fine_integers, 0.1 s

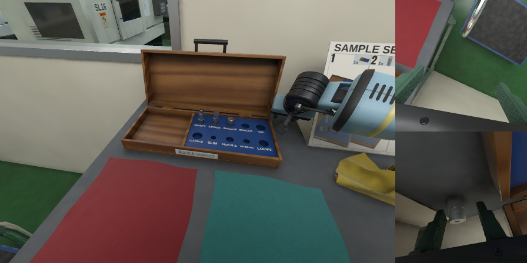R 698 -356 32, 58 -30 -76, 46 89 0, 48. L 461 381 249, 0 0 -100, 0 100 0, 110. Base. Head -5 40. Camera 242 -7 370, 76 -7 -64, -9 -100 0
69785,-35597,3170,5826,23775,-2139,4761,46105,38141,24872,1,31415,1,11000,0,0,0,-868,6984

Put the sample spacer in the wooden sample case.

69772,-35610,3168,5830,23774,-2142,4278,46104,38141,24874,1,31414,0,11000,-13,-23,0,-839,6974
